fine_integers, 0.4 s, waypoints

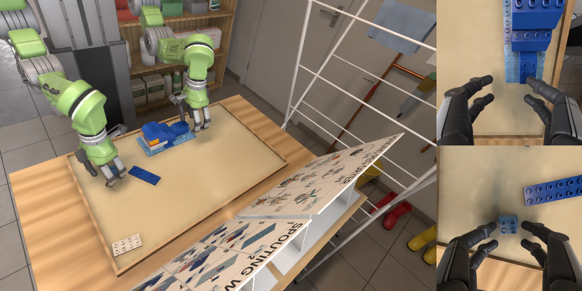R 457 -154 872, 0 0 -100, 94 34 0, 41, tips 18 -29 147, 18 28 147, -18 29 147, -18 -29 147. L 430 159 918, 0 -1 -100, -100 3 0, 56, tips 18 36 147, 18 -36 147, -18 -35 146, -18 36 146. Base. Camera 920 -207 1448, -48 51 -71, 61 78 15
45722,-15373,87167,18068,25689,-33,4101,1824,-2852,14684,1842,2850,14670,-1842,2855,14676,-1842,-2874,14662,42961,15867,91835,21872,-22519,93,5606,1823,3609,14657,1842,-3597,14671,-1842,-3545,14642,-1842,3556,14644,0,0,0

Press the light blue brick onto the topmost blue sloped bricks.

45676,-15375,86995,18065,25687,-25,1250,1823,-1398,14478,1842,1069,14358,-1842,1082,14384,-1842,-1150,14371,45037,16560,92241,17818,-25895,145,5655,1857,3644,14697,1842,-3652,14593,-1842,-3532,14649,-1842,3591,14648,-1,6,1
